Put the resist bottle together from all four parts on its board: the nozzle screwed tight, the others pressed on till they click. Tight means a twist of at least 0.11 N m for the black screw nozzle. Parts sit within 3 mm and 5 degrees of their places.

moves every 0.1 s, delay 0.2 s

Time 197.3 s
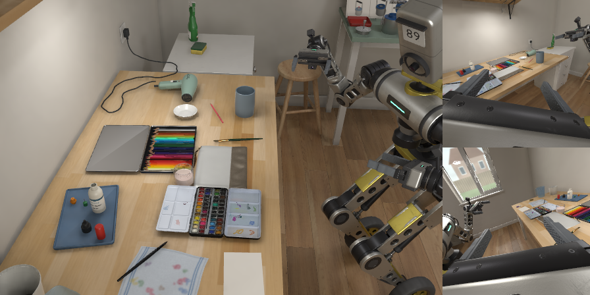C537 R582675601470507405405506530110e639730653 L608681478423507564562534571110e685739452

hold
R500497500 L500497500
R500491500e500491500 L500491500e500491500
R500482500e500482500 L500482500e500482500
R500476500e499477501 L500476500e499477499
R500475500e498476502 L500475500e498476496
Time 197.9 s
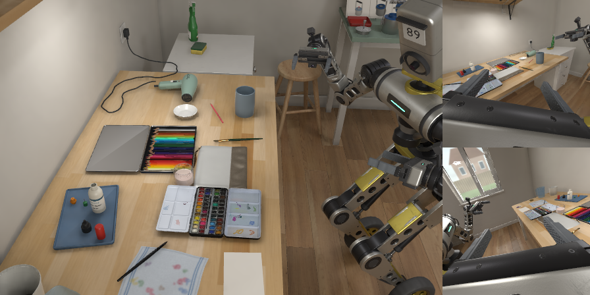C537 R582672601470507405405506530110e639729653 L608678478423507564562534571110e685738451

R500477500e499478501 L500477500e500478498
R500479500e500479500 L500479500e500479500
R500481500e501480499 L500481500e501480502
R500486500e504484496 L500487500e503484507
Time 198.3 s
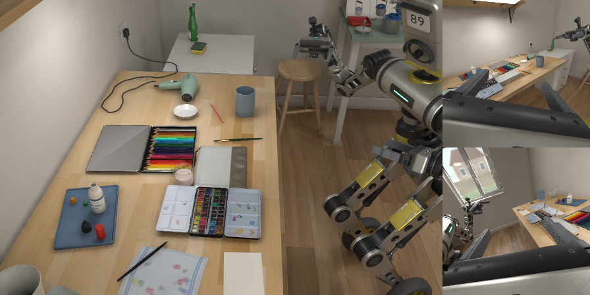C537 R582662601470507405405506530110e638719654 L608668478423507564562534571110e685728450

hold
L500499500
hold
hold
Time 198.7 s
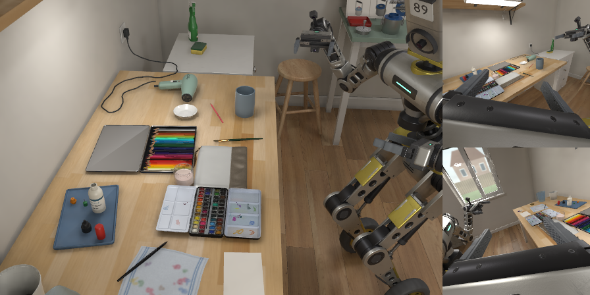C537 R582657601470507405405506530110e639712653 L608664478423507564562534571110e685721453

hold
B501500501
L500500500 B505500508
B511500520
B519501533
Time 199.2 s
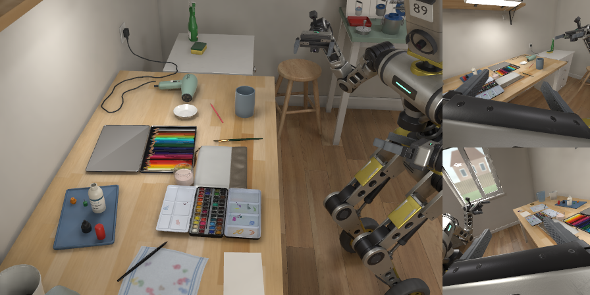C537 R581657601470507405405506530110e639713653 L608663477423507564562534571110e685721452

B526501544
R499500498 L500500499 B531501554
B536502563
B540503570
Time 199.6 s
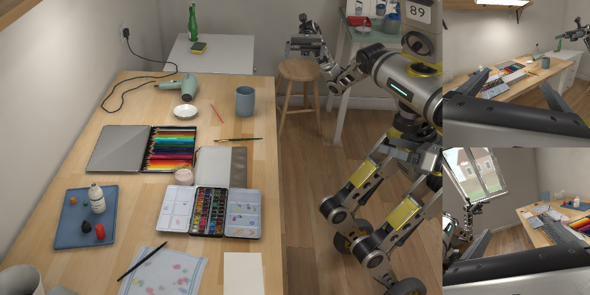C537 R571657591479507402402506521110e623713647 L608663470418507557555534576110e687722451

L500501499 B543503575
B545503577
R500500500 B545503578
B544503576
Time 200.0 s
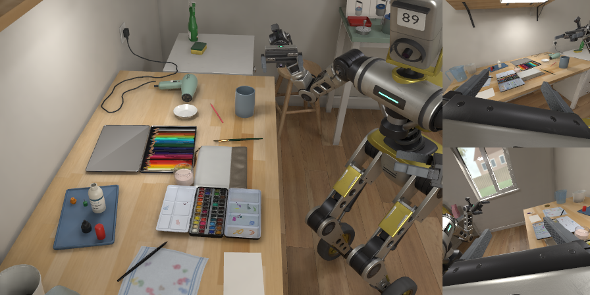C537 R549657563499507400400506501110e589712630 L610663452408507539539534585110e691722450

B542503573
B538503567
B534502560
B529501551
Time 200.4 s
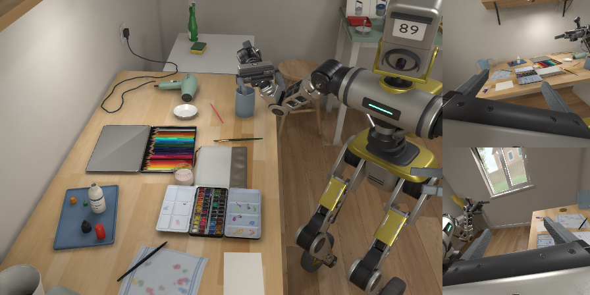C537 R532657528522507403402506479110e556712602 L616663434402507517519534592110e696722450

R500500501 B523501540
B516501528
L500499500 B509500516
R500500502 L499499501 B503500504
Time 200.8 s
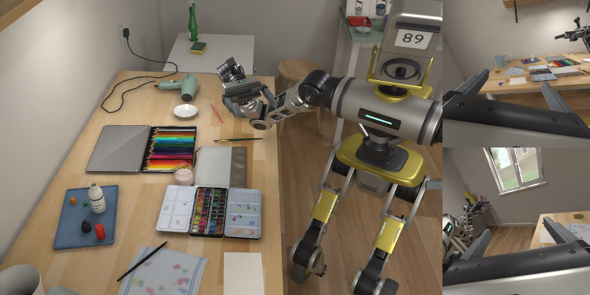C537 R525657501537507407407506464110e537712578 L623663422400507502504534594110e699722451

B502500493
B505500483
B510499474
R499500500 L499501499 B514499465
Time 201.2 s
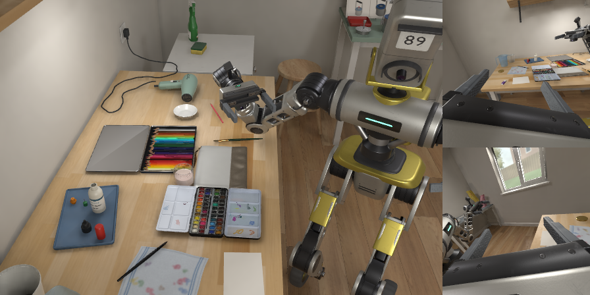C537 R524657498538507408408506462110e535713575 L623663420400507500502535594110e699721450

B517500457
L499500500 B519500449
R500500500 B522499442
B524498436
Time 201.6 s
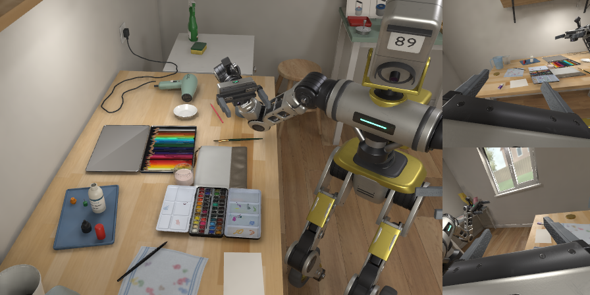C537 R519657504529507405404506471110e538713579 L610663416401507510512534593110e689722439

L499500500 B526498430
R500500501 B528498425
B529498422
B530498419
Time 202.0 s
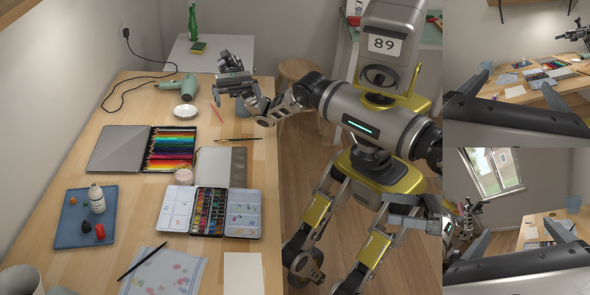C537 R513657516511507401401506490110e545713586 L586663413404507528529534589110e667721420

L500500500 B530498417
B531498417
B531497418
B530497419
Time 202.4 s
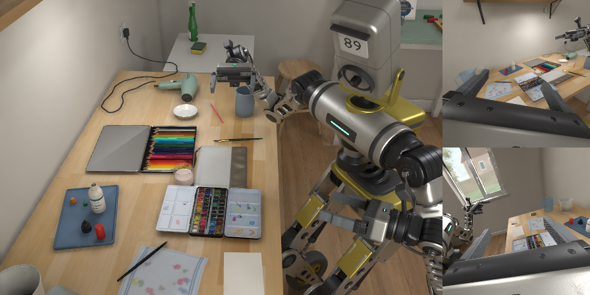C537 R508657534487507401401506514110e556713594 L554663416414507550549534580110e635721403

B529498422
B527498426
B525498430
R500500500 B523499436
